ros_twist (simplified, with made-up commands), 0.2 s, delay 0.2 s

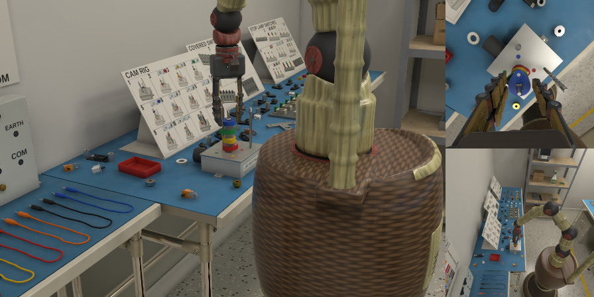R 403 -294 163, -1 0 -100, -77 -63 0, 46. Base. Camera -191 1031 615, 39 -85 -35, -91 -41 -2

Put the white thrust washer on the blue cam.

twist: {linear: {x: -0.002, y: 0.003, z: 0.027}, angular: {x: 0.00, y: 0.00, z: 0.00}}
gripper: {position: 0.047}
cmd_vel: {linear: {x: 0.000, y: 0.000}, angular: {z: 0.00}}
